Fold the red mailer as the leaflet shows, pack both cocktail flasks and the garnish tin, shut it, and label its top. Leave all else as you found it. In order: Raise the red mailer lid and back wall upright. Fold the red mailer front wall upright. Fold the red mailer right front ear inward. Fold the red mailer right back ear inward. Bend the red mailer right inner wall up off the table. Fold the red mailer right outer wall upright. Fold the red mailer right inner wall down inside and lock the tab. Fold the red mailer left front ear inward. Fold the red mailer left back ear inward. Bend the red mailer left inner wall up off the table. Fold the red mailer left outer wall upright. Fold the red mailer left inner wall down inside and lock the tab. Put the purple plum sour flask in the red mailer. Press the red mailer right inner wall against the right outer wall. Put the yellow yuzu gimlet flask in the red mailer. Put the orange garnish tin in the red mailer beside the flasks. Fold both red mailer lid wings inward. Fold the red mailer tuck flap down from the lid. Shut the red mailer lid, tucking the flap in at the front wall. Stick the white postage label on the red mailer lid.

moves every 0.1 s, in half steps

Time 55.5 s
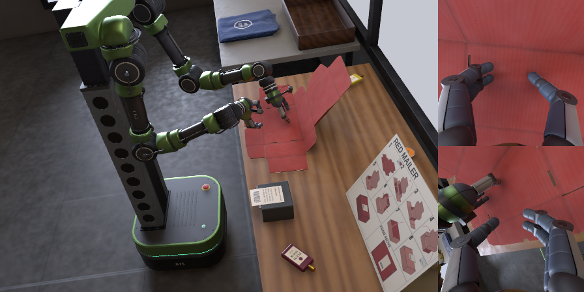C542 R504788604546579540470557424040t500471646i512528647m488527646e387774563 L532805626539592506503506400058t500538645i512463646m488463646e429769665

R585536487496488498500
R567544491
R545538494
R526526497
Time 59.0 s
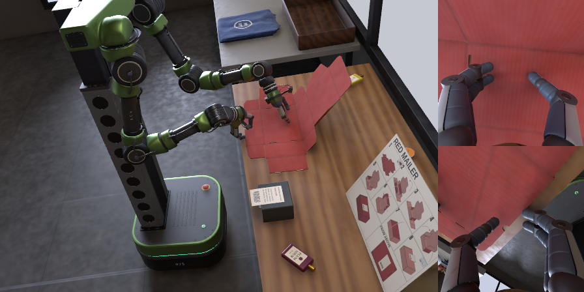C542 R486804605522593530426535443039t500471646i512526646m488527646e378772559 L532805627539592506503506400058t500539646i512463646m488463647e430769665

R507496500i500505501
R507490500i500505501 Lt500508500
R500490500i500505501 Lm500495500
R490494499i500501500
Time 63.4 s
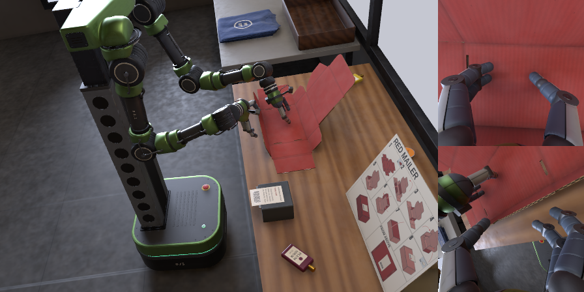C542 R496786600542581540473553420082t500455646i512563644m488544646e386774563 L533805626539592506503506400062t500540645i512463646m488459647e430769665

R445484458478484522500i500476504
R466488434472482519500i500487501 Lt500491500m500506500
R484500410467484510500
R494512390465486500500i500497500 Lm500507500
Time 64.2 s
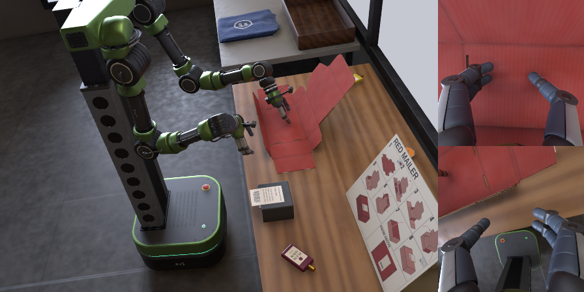C542 R490789566537592514486520403073t500455646i512544646m488544646e391774566 L533805626539592506502505400060t500539645i512463646m488459646e430769665

R502514441483496494500 Lm500510500
R503506473 Lm500510501
R502502492 Lm500511501
Lt500492500
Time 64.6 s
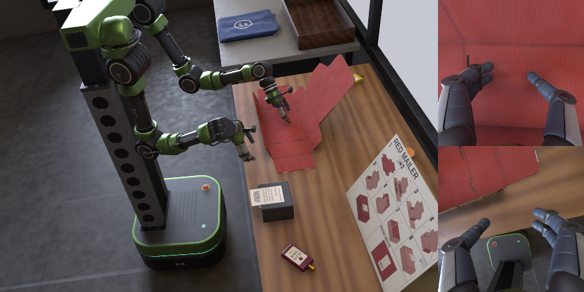C542 R490791560538592509487515402073t500455646i512544646m488544646e392774566 L533805626539592506502506400057t500537646i512463646m488461647e430769665

Lm500511500
Lt500494500
Lt500495500
Lm500511499
Lt500496500
Lm500512499
R499500503
Lt500497500
R501500502
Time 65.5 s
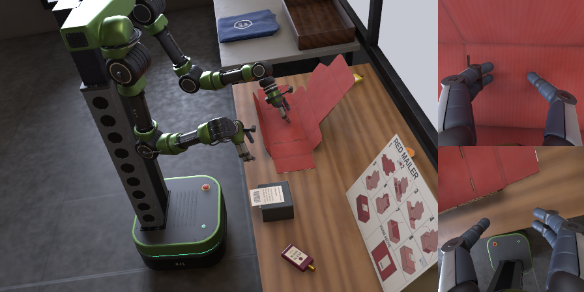C542 R490791560538592509487515402073t500455646i512544646m488544646e392774566 L533805626539592506503506400057t500537645i512463646m488462647e430769665

Lt500497500
Lt500497500
R504504500500498500500 Lm500511499
R520528495500494500500 Lt500498500
R541554490500490500500
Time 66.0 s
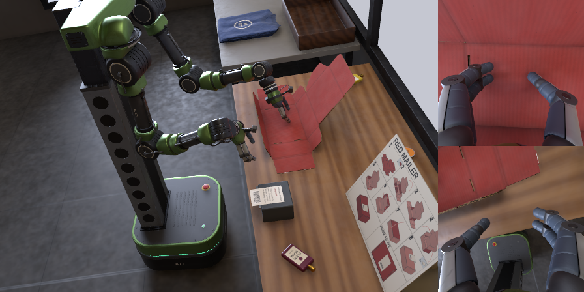C542 R492792560538592509489515402073t500455646i512544646m488544646e393774565 L533805626539592506503506400057t500538645i512463646m488463646e430769665

R557560487498490501500 Lt500498501
R566546487499492503500
R570520494500494504500 Lt500498501
R574498500502496508500 Lm500509500
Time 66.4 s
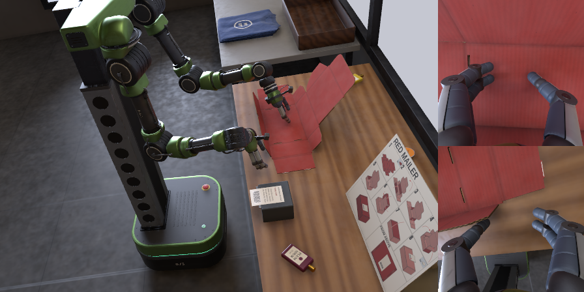C542 R503801558536592512494515401073t500455646i512544646m488544646e403774562 L533805626539592506503506400057t500537645i512463646m488464646e430769665

R576490511505498509500 Lt500499501
R576492523506498510500 Lm500508500
R571496537509496511500 Lt500499501
R561496552512496512500 Lt500500501m500507500
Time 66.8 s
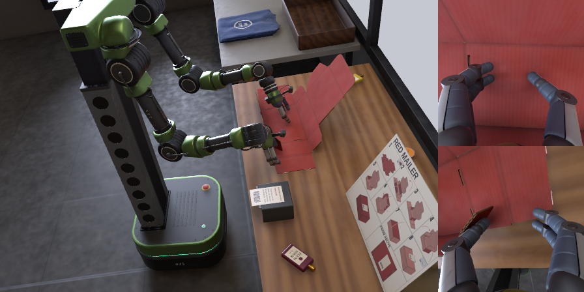C542 R516799561530594516495518402073t500455646i512544646m488544646e418772558 L533805626539592506503506400057t500537646i512463646m488464646e430769665

R545498564514496512500
R530500571516498511500
R509500576511498510500 Lm500506500
R490500578506498510500 Lt500501500
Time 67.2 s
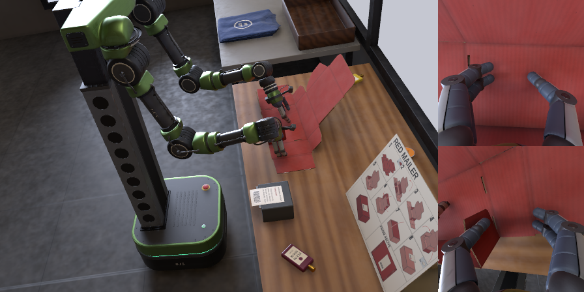C542 R522799574522594524495526404072t500455646i512544646m488544646e426770558 L533805626539592506503506400057t500537646i512463646m488464646e430769665

R471498573500500512500t500499499
R460498563495502512500 Lm500505500
R469498542493502509500 Lt500501501
R482500520t500499500
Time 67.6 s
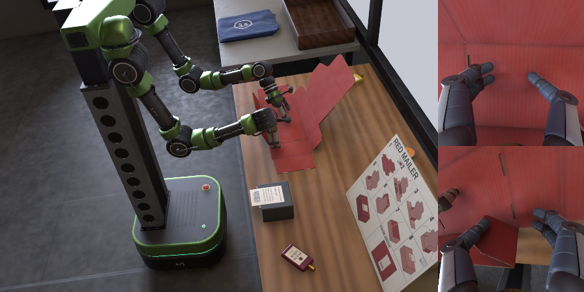C542 R516799585516596522493524403073t500455645i512544646m488544646e423771562 L533805626539592506503506400057t500538645i512463646m488464646e430769665

Lm500504501
Lt500502501m500503501
hold
Lm500503501
Lm500502501
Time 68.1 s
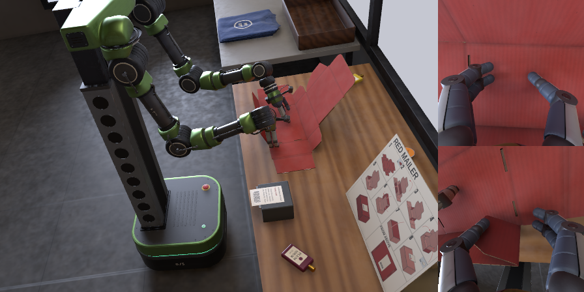C542 R516799586516596522493523403073t500454645i512544646m488544646e422771562 L533805626539592506503506400057t500538645i512463646m488464646e430769665

R510492489502498499500t500500501
R527476468505498493500 Lm500501501
R535460438506498490500
R529450411500500488500 Lt500503501
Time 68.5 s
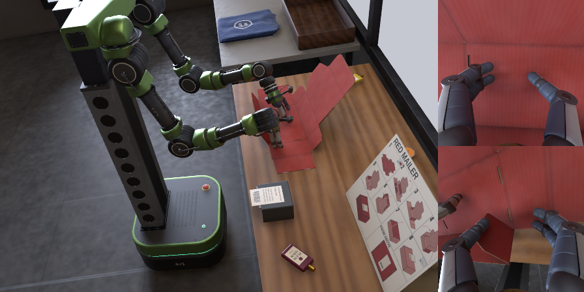C542 R520794578519595524495526404073t500454646i512544646m488544646e426770560 L533805626539592506503506400057t500538645i512463646m488464646e430769665

R531452398495500487500 Lm500500501
R546460401490496483500
R572476416487492482500 L495510503502498503500
R595492437486486480500 L495482503501494506500t500504502m500499502
